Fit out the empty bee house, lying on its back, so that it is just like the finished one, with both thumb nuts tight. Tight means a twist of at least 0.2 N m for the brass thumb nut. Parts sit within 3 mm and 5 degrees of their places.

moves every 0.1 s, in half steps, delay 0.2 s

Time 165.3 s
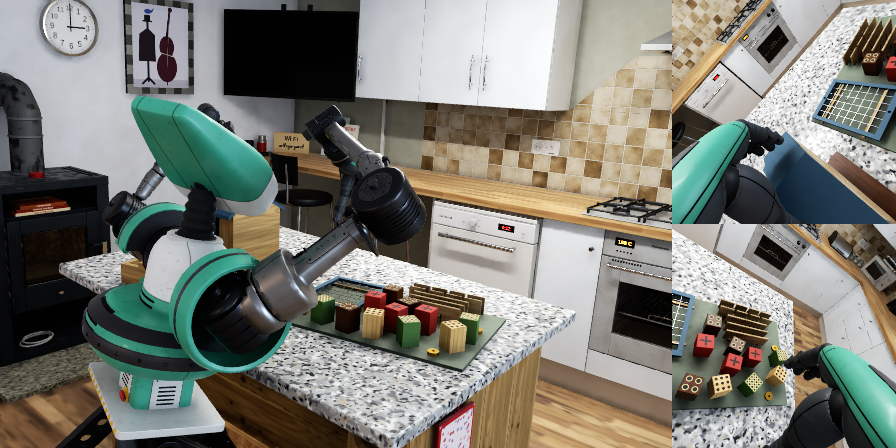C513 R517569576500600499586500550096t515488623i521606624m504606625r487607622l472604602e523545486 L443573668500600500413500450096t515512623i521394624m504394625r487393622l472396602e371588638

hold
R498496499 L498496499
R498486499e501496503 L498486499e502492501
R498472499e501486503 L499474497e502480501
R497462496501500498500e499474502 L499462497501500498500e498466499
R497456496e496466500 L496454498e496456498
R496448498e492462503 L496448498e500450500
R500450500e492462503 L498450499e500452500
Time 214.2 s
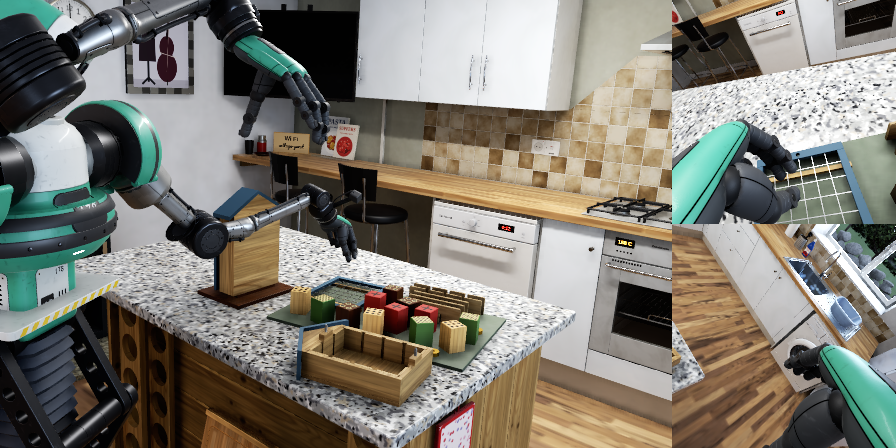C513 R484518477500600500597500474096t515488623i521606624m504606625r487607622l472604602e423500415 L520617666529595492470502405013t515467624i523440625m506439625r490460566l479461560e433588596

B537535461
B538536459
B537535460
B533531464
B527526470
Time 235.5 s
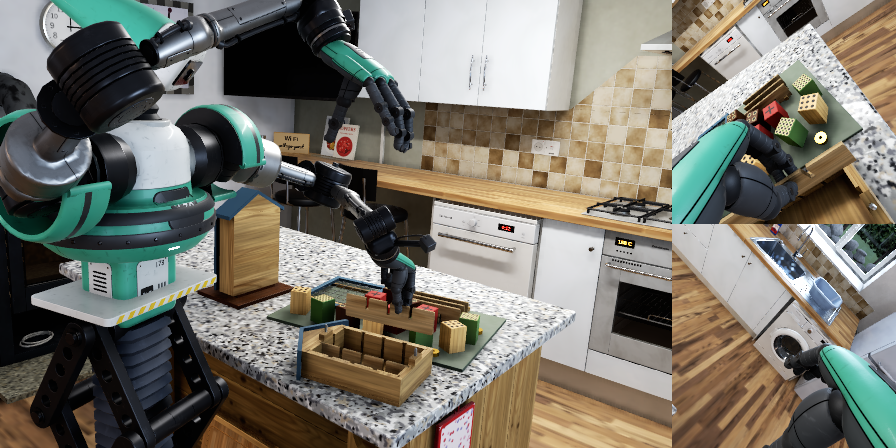C513 R513518473499600500589500455096t515488623i521606624m504606625r487607622l472604602e438500424 L536613554503600501450502413001t515461624i523445625m506445625r490458556l478458551e499557612

hold
Lt501486495r500499500
L500498500
hold
L498506499502500501500
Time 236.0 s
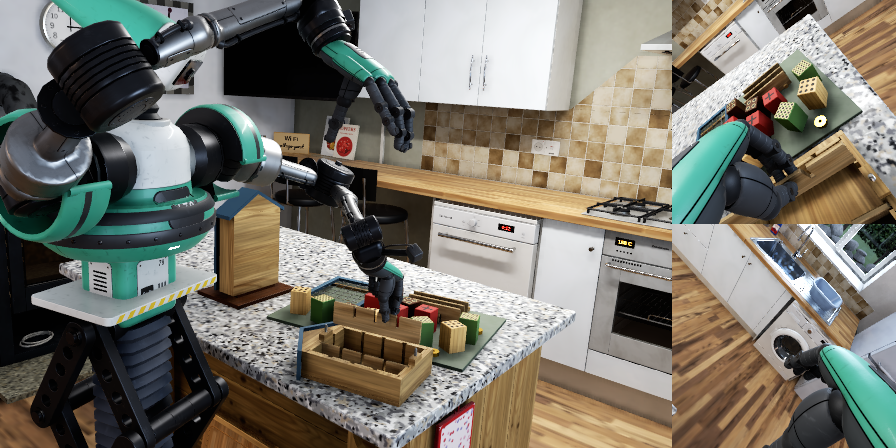C513 R513519473499600500589500455096t515488623i521606624m504606625r487607622l472604602e438500424 L533616553501600500451501413001t515461624i523445625m506445625r490457556l478458551e499558612

L498518499504498500500
L498524499
L498526499
L500522500
L500520500
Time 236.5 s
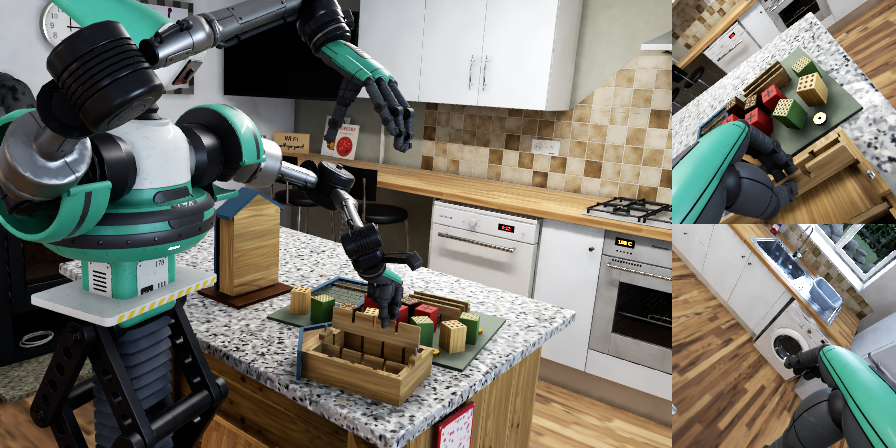C513 R513519473499600500589500455096t515488623i521606624m504606625r487607622l472604602e438500424 L532620553501600502451503413001t515461624i523445625m506445625r490457556l478458551e500560610

L500522500
L500526500
L500518500
L498508499
hold
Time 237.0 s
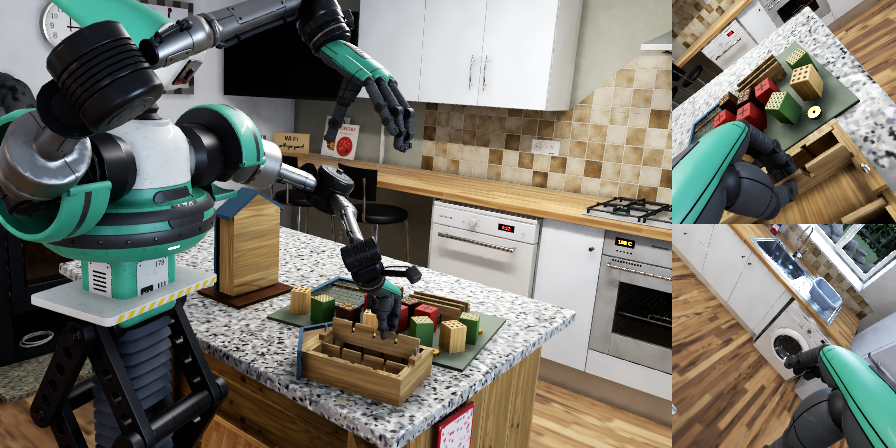C513 R513519473499600500589500455096t515488623i521606624m504606625r487607622l472604602e438500424 L533626553501600503451503413001t515461624i523445625m506445625r490457556l478458551e499562609

hold
L500514500
L500528500
L500534500
L500532500
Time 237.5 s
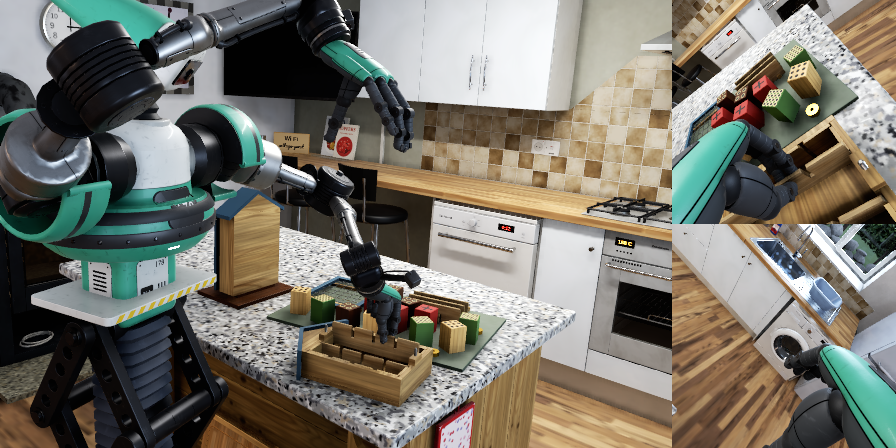C513 R513519473499600500589500455096t515488623i521606624m504606625r487607622l472604602e438500424 L532630553501600502451503413001t515461624i523445625m506445625r490457556l478458551e499563609

L498526499
L498518499
hold
L500502500
hold
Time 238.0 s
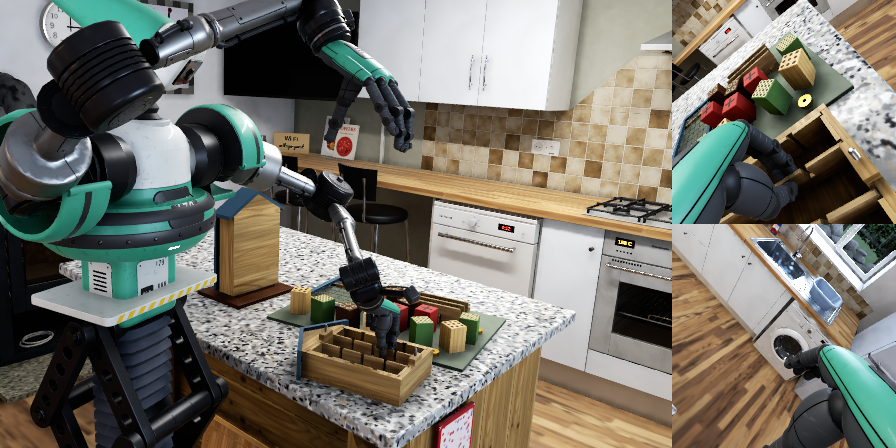C513 R513519473499600500589500455096t515488623i521606624m504606625r487607622l472604602e438500424 L532636553501600503451503413001t515461624i523445625m506445625r490457556l478458551e499565608

hold
Lt500493497i499505498m500504498
L501498498t500501500i500501500m500501500
L501496498i500499500m500499500
L500490500t500501500i500498500m500498500
L500468504499500497500t500502500i500498500m500498500
L505446513498500495500t500502500i500497500m500497500
L517436537495500491500t500502500i500496500m500497500r500501501l500501501
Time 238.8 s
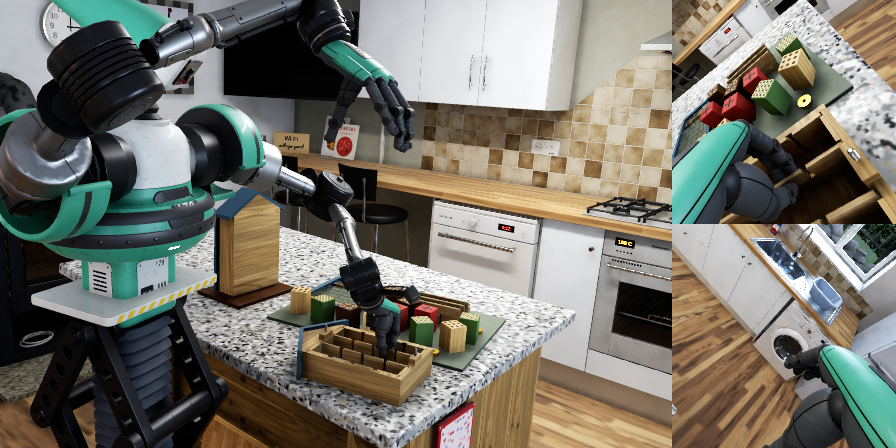C513 R513519473499600500589500455096t515488623i521606624m504606625r487607622l472604602e438500424 L533634553501600502451503413005t515464624i523443626m506443625r490457556l478458551e499564609

L528440565492500489500r500500503l501503503
L538454586493500488500t500502501m500498500r500501504l500501504
L544472597493502488500r500503504l500501503
L547484601491502487500r500502505l500500505
L547492601491500487500t501500500r500500504
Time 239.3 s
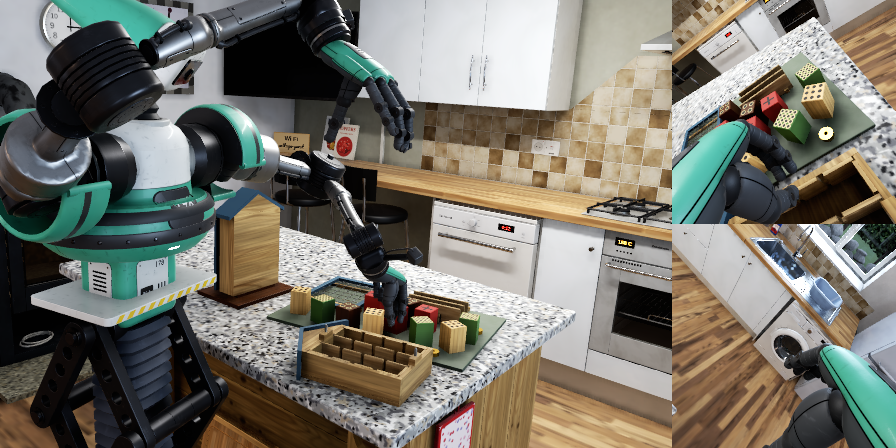C513 R513519473499600500589500455096t515488623i521606624m504606625r487607622l472604602e438500424 L540620567511599497451503413012t514467624i524439626m506440625r490458559l478460554e490549624

L547496601491500487500r500500504l501500504
L548498602493500488500
L547500603493500488500
L546500602491500487500r500500501e463466517
L547500601492500485500
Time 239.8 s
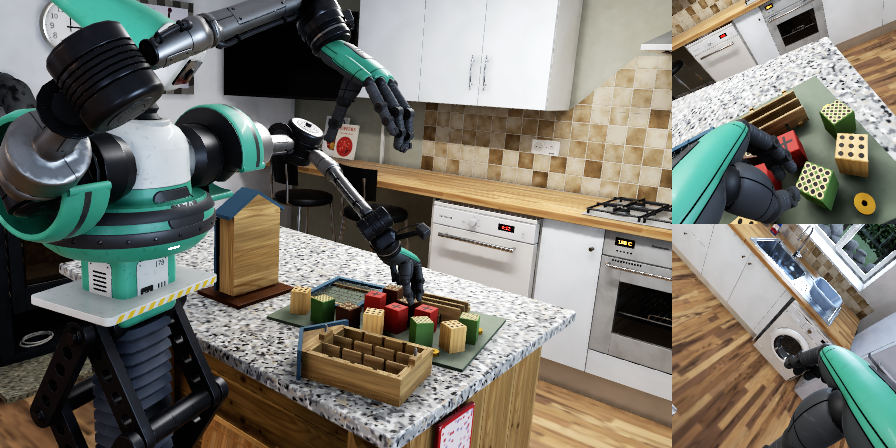C513 R513519473499600500589500455096t515488623i521606624m504606625r487607622l472604602e438500424 L553618594522597489451501413013t515467625i524439626m506439625r490460565l479461559e477533633

L548498602492500485500
L546502602491500487500
L547502601491500487500
L545508595493500488500
L542514587493500488500
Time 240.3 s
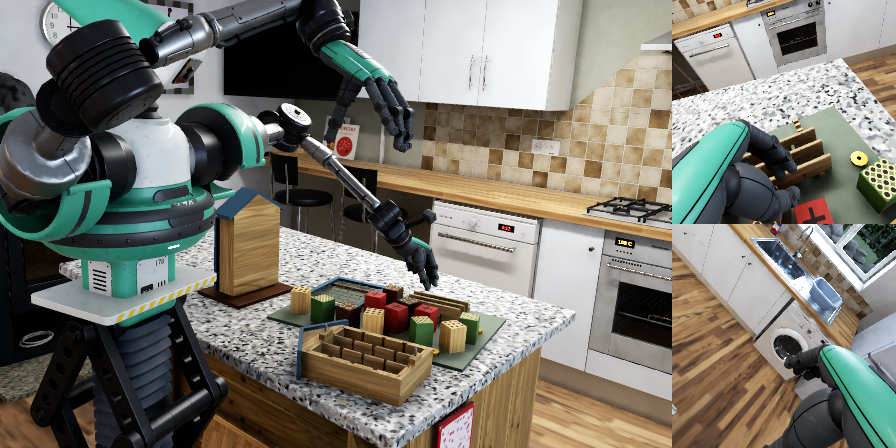C513 R513519473499600500589500455096t515488623i521606624m504606625r487607622l472604602e438500424 L566619621533592481451500413013t515467625i524439626m506439625r490460566l479461560e472528636

L531526564494500490500
L519534538497500492500
L508526515
L503510504499500497500
hold
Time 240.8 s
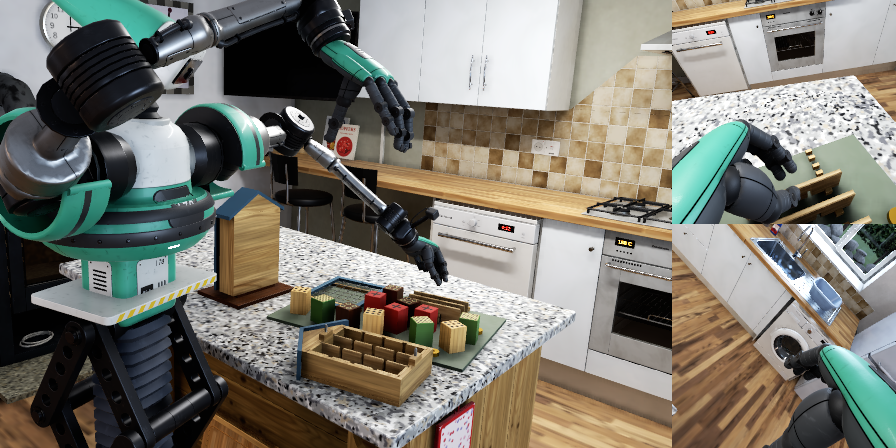C513 R513519473499600500589500455096t515488623i521606624m504606625r487607622l472604602e438500424 L574624638541588476450500413013t515467625i524439626m506439625r490460566l479461560e475532635

hold
L501520498
L503538499
L503544499
L502536501
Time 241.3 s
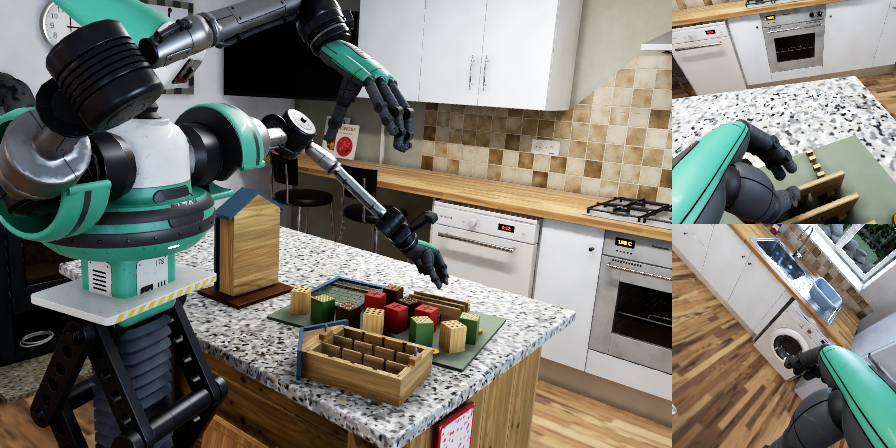C513 R513518473500600500589500455096t515488623i521606624m504606625r487607622l472604602e438500424 L575627638542588476450500413013t515467625i524439626m506439625r490460566l479461560e476534634

L500528500
L498522499
L498512499
L498504499
hold
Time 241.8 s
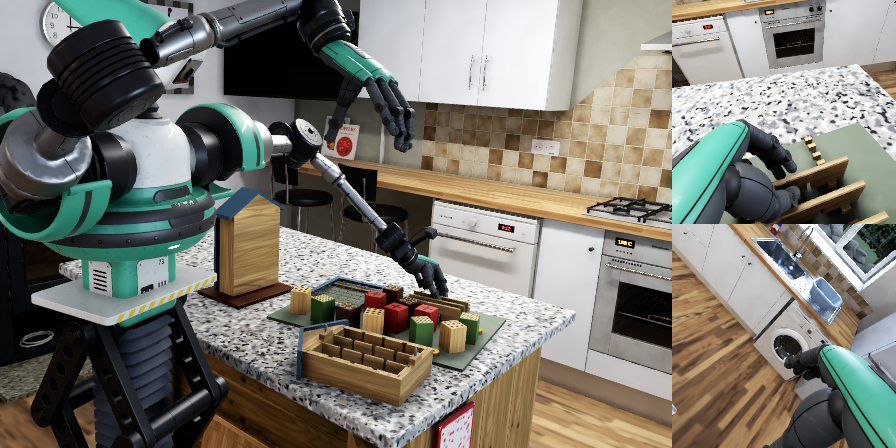C513 R513519473499600500589500455096t515488623i521606624m504606625r487607622l472604602e438500424 L575636639542588476450500413013t515467625i524439626m506439625r490460566l479461560e479538633

hold
hold
Lt500496500i500504500m500503500
Lt500494500i500506500m500505500
Li500506500m500505500
Lt500495500i500507500m500505500
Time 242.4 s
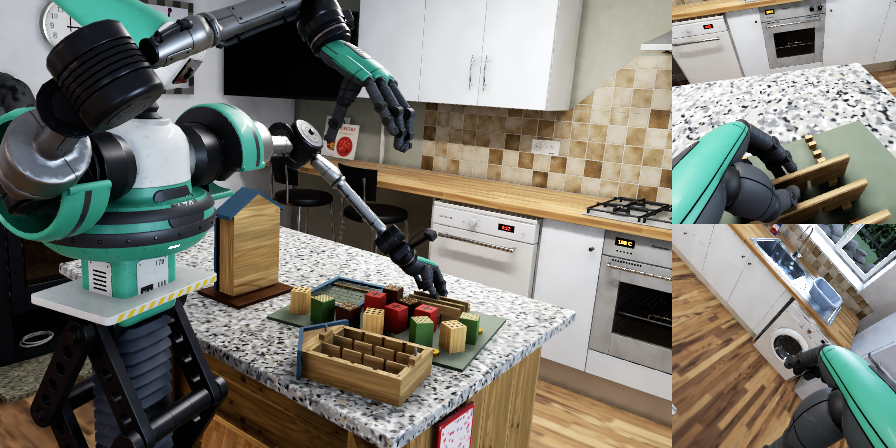C513 R513519473499600500589500455096t515488623i521606624m504606625r487607622l472604602e438500424 L575636638542588476450500413007t515464625i524442626m506442625r490460566l479461560e479538633

Lt500499500i500502500m500505500
Lt500494498i499504498m500502499
Lt501487495i498506496m500504497r500500498l500500498
Lt502479492i498506496m500505496r500500497
L500494500i498508495m500506496l501500497
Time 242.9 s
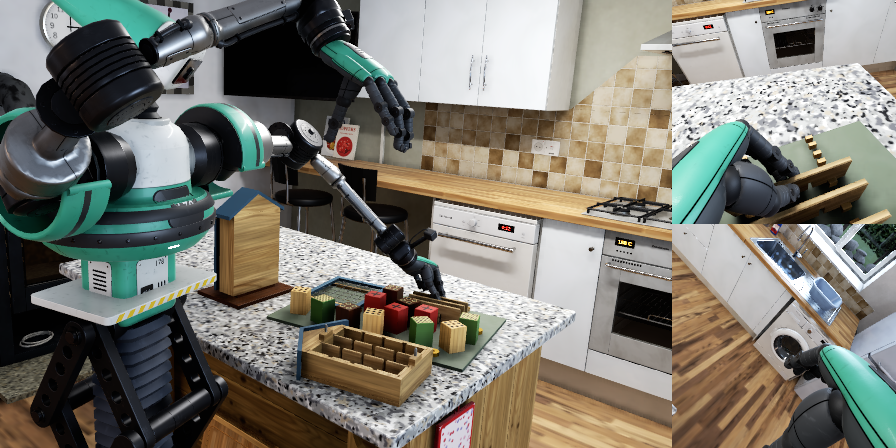C513 R513519473499600500589500455096t515488623i521606624m504606625r487607622l472604602e438500424 L575636638542588476450500413002t515463625i524447627m506445625r490460566l479461559e479538633

L500470500500504500500i498510496m499508496r500500497
L494442499500510500500i498511496r500500497l501500498
L476424495500522500500r500500497l500500498
L454418489500532500500
L430430479500538500500r500500497l500500498
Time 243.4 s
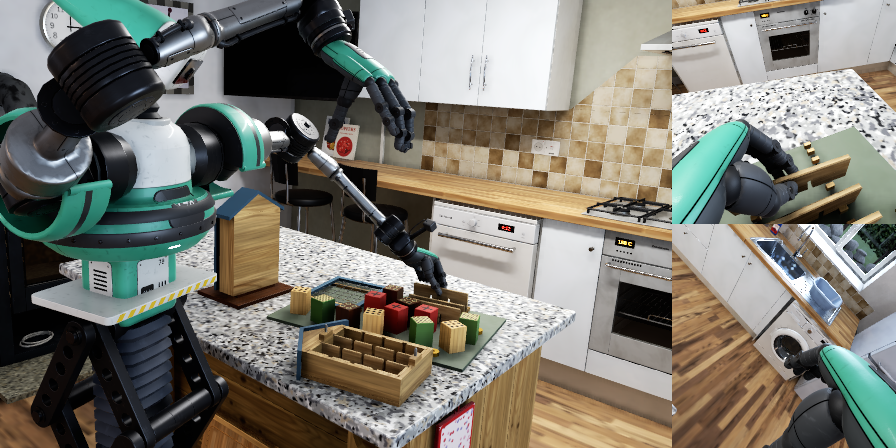C513 R514519473499600500589500455096t515488623i521606624m504606625r487607622l472604602e438500424 L573626638540588473443500418001t515461624i524445626m505444625r491460561l479461555e474531635

L415446469500540500500
L406466461500542500500r500499497l500499498
L404478455497542501500
L407488448497542501500
L411492441499540502500r499499499l500499499
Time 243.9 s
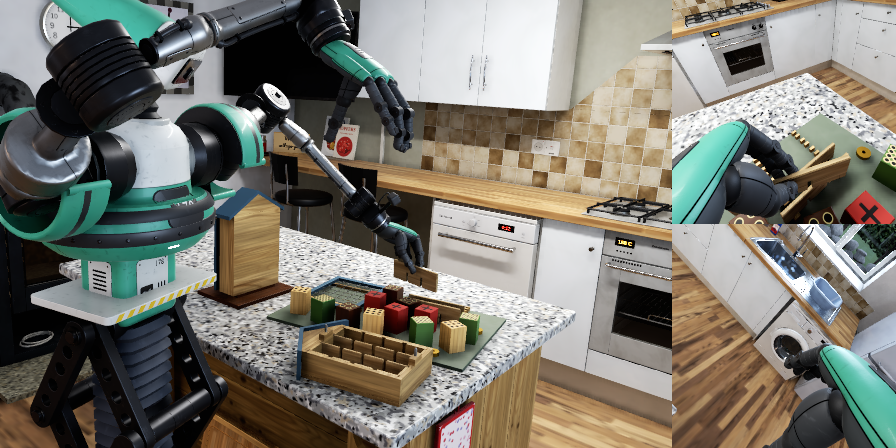C513 R513519473499600500589500455096t515488623i521606624m504606625r487607622l472604602e438500424 L551613629528588461418501442001t515461624i524445626m505445625r491459557l479460552e454516638

L416498430500540500500
L421500424500542500500
L429500418499542502500r500498499l500499499
L434500412499542502500
L444502406499542502500
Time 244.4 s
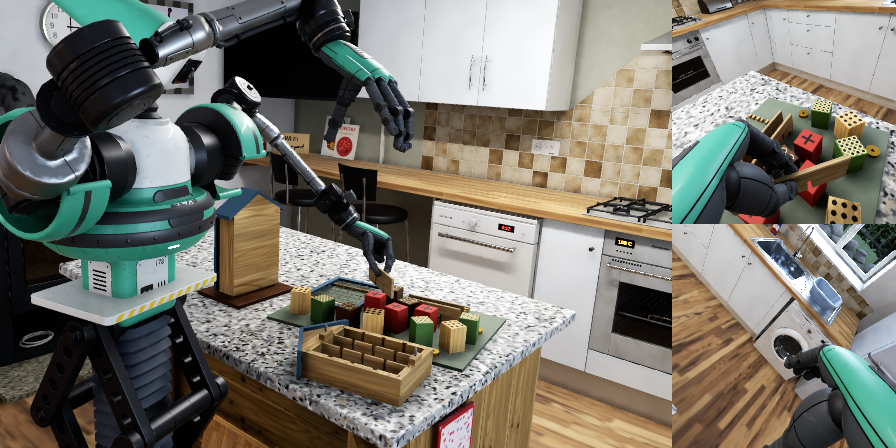C513 R513519473499600500589500455096t515488623i521606624m504606625r487607622l472604602e438500424 L529612610512588454403501475001t515461624i524445626m505445625r490458556l478458551e439513638

L453502401499540502500
L461500398499540502500
L469500396500540500500
L478500391498540499500
L486502393498540499500
